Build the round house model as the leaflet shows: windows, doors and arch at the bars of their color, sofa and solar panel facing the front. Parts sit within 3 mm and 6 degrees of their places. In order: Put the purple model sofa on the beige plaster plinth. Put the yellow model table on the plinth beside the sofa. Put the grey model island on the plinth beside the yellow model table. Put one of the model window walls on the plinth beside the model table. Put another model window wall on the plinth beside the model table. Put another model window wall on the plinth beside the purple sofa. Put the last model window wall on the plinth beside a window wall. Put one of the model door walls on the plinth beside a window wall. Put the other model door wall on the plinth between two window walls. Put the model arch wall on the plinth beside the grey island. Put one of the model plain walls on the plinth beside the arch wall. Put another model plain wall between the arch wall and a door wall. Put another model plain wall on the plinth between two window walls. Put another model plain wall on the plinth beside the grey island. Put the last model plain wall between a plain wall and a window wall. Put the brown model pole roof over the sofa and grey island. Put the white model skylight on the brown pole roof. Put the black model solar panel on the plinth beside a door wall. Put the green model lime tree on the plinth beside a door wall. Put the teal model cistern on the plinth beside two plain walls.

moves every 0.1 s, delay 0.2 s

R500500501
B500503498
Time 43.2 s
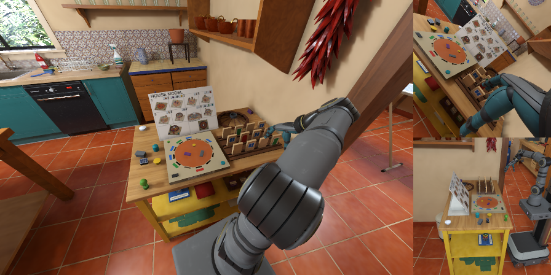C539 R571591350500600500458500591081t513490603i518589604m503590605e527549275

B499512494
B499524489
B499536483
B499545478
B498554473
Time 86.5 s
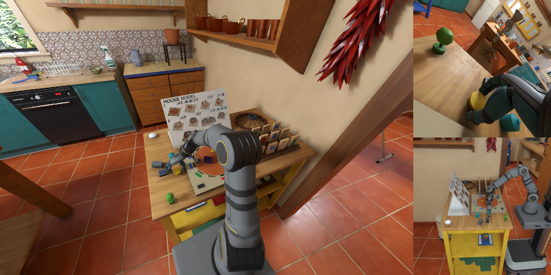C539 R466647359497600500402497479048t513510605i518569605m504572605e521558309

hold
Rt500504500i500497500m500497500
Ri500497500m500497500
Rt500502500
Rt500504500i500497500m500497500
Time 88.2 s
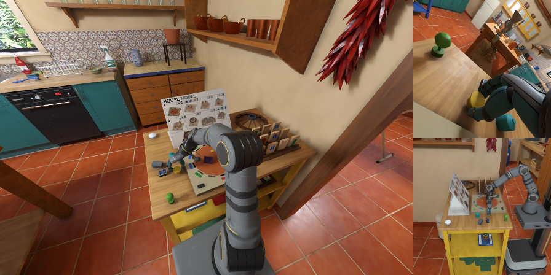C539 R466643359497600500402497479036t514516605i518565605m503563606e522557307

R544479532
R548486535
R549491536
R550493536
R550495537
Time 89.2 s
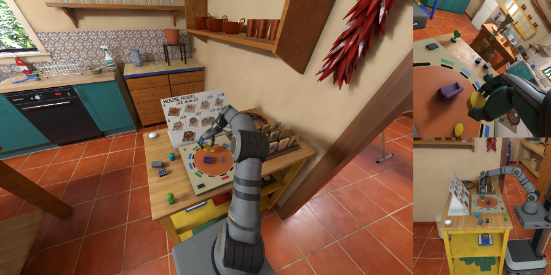C539 R508632389497600499402497479036t514516605i518565605m503563606e533568321

R508514506
R501507501
R499503500
hold
hold
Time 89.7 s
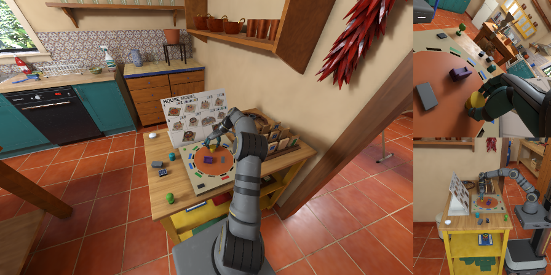C539 R513637392497600499402497479036t514516605i518565605m503563606e535573325

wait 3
R500501500501500500500
R500503500502500500500
R500506500
R500508500
R500509500
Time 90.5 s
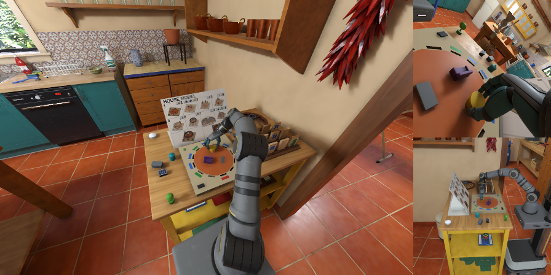C539 R512638392497600501402497479036t514516605i518565605m503563606e535572325

R500507500
R500504500
hold
hold
hold
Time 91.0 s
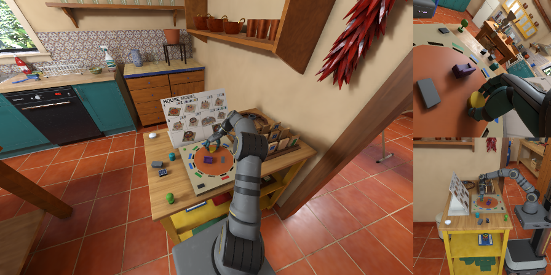C539 R512641392497600501402497479036t514516605i518565605m503563606e535573325

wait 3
Rt500502500i500499500m500499500
Rt500501500i500499500m500499500
Rt500499500i500501500m500501500
Rt500498500i500502500m500502500
Rt500497500i500503500m500503500
Rt500497500i500504500m500503500
Rt500491500i500508500m500508500
Rt500487500i500513500m501512500
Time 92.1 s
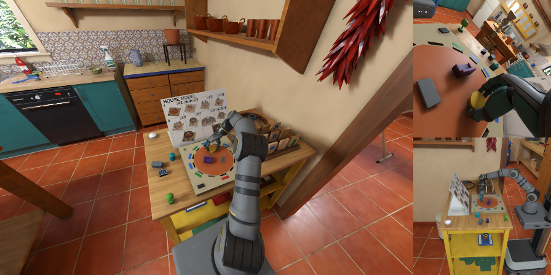C539 R512641392497600501402498479039t514514605i518566605m502565606e535573325

Rt499487499i500512499m501513499
Ri500507499
hold
Rm500501500
Rt500499500
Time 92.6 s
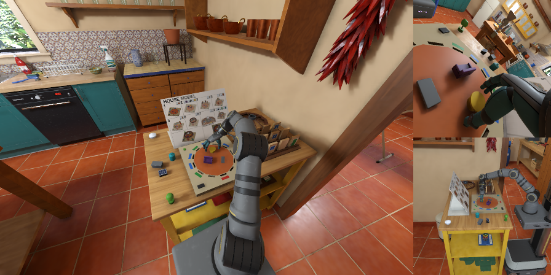C539 R512641392497600501402497479068t513500605i518580605m503580605e535573325

hold
R499495500
R497486499i500500501
R486480496500501501500
R469480491500503501500
R452486486499505500500i500499500
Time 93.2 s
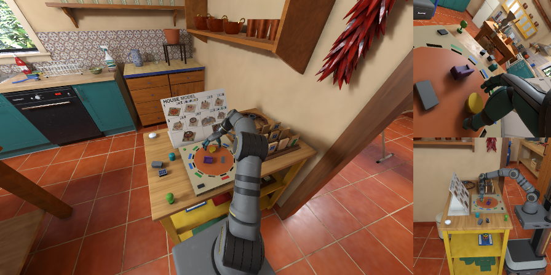C539 R511637391497600501402497480070t513498604i518581605m503580605e535571324

R443494483499506500500
R440499482499507500500
R439502481500507500500
R439502481500507500500
R439503482500506500500
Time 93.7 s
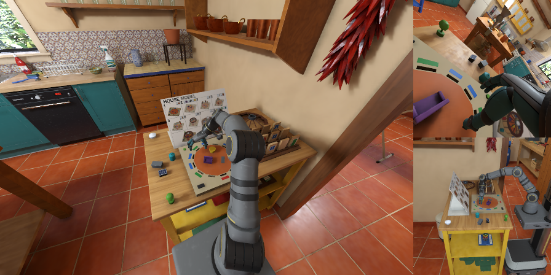C539 R487634385497600501401497489069t513498604i518580605m503580605e527564317

R440503482500506500500
R440502482500507500500
R440502482500507501500
R440502482499507501500
R443504483499506501500
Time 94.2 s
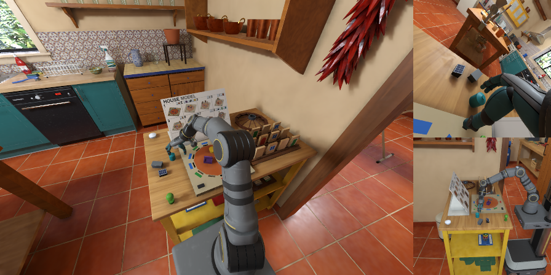C539 R462635377498600501400498498069t513498604i518580605m503580605e520562314

R448506484500505500500
R461508488500504500500
R477509493
R490507498
hold
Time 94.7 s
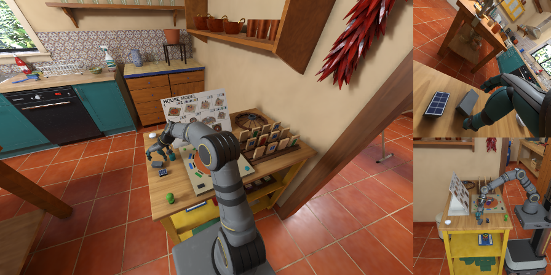C539 R438639370498600500400498507069t513498604i518580605m503580605e510564314

hold
hold
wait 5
R501510500500501500500
R501520500
R501524500
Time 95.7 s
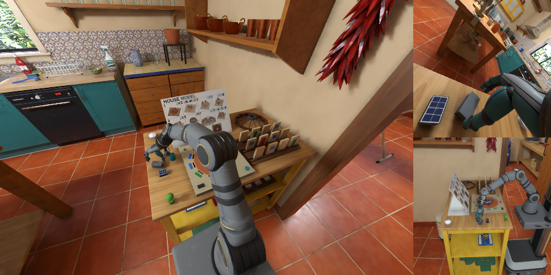C539 R437640370497600500400497507069t513498604i518580605m503580605e510564314

R500519500
R500511500
hold
hold
hold
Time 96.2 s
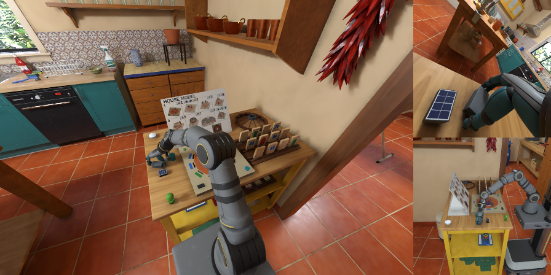C539 R437648370497600500400497508069t513498604i518580605m503580605e509566317

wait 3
R501499500
hold
hold
Rt501509501i500494501m500494500
Rt501510501
Ri500494501m500494500
Rt501506500i500494500m500494500
Rt501504500m500495500
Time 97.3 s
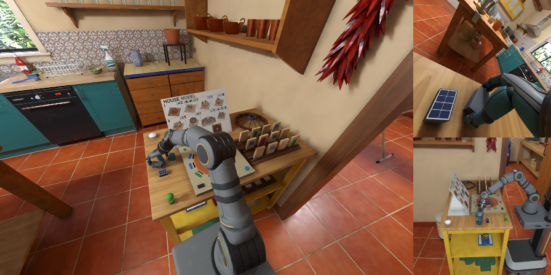C539 R437648370497600500400497508056t514507605i518574606m503575605e509566317

Rt501504500i500496500m500495500
Ri500495500m500495500
Ri500494500m500495500
hold
Rt500505500
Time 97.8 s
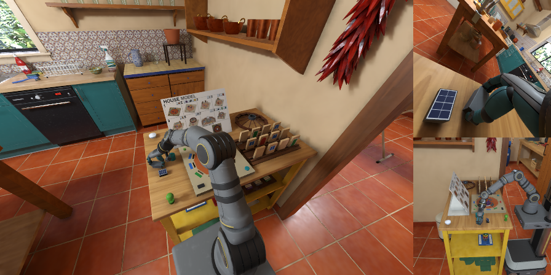C539 R437648370497600500400497508050t515508605i518570606m503570606e509566317

Rt500506499i500497500
Rm500498499
hold
R500498501
R501490501
R503479500500501500500
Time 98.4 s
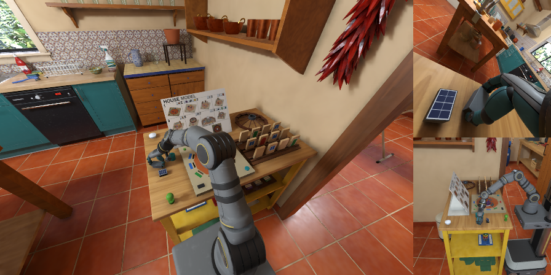C539 R437648370497600500400497508049t515508605i518569606m503569605e509566317

R511466500500505500500
R521460501500511500500
R532467502500517500500
R539479503500521500500
R543490503500522500500
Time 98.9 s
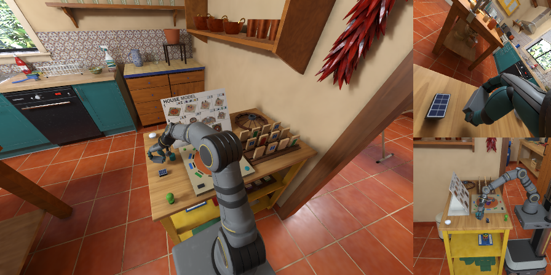C539 R442636370497600501401497516049t515508605i518569606m503569605e512561312

R544495503500522500500
R544498503500523500500
R544499504500523500500
R543499503500523500500
R544498503500523500500
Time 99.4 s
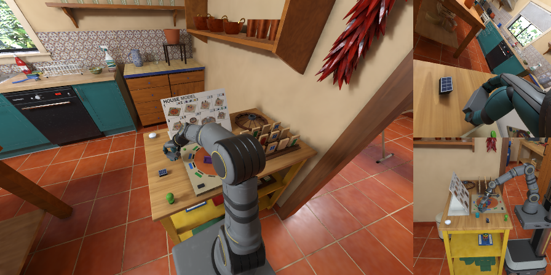C539 R461632371497600502413497549049t515508605i518569606m503569605e518553298

R543498503500523499500
R543498503500522499500
R543499504499522500500
R544499504499523500500
R544499503500523500500
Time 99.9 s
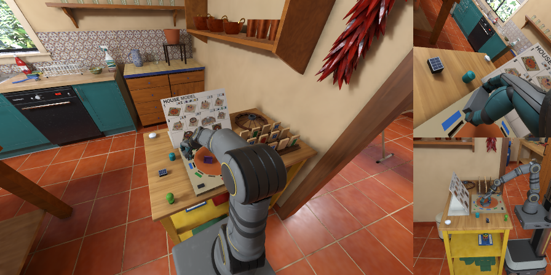C539 R483631373498600503438496579049t515508605i518569606m503569605e523549286

R543498503500523499500
R543498503500523499500
R543499504500523499500
R543499503500523500500
R543499504500523500500
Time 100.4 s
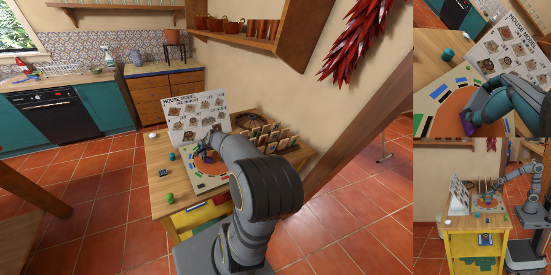C539 R500631374499600503467497594049t515508605i518569606m503569605e524549281

R544500503500523500500
R543503503500522500500
R538511503500520500500
R530519503500516500500
R519521502500510500500
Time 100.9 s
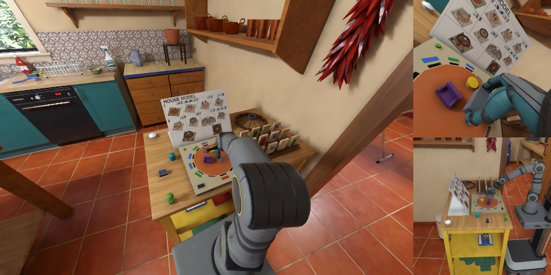C539 R520631375500600504502496600049t515508605i518569606m503569605e525549278

R508517501
R502509500
hold
hold
hold
